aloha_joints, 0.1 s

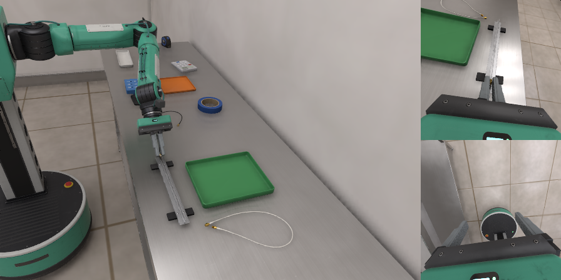R joints 100 13 -87 83 99 -97 70, 603 20 189, 0 0 -100, 0 -100 0, 110. L joints 83 93 -98 111 65 -31 26, 567 550 43, 73 -6 -68, -8 -100 0, 7. Torso joints 574. Camera 1332 314 675, -71 39 -58, 44 90 7
[1.451, 1.632, -1.718, 1.932, 1.141, -0.538, 0.450, 0.06, 1.747, 0.229, -1.516, 1.444, 1.728, -1.685, 1.229, 1.00, 0.574]

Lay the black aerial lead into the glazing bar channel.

[1.456, 1.574, -1.696, 1.879, 1.206, -0.600, 0.410, 0.00, 1.747, 0.229, -1.516, 1.443, 1.729, -1.685, 1.228, 1.00, 0.574]
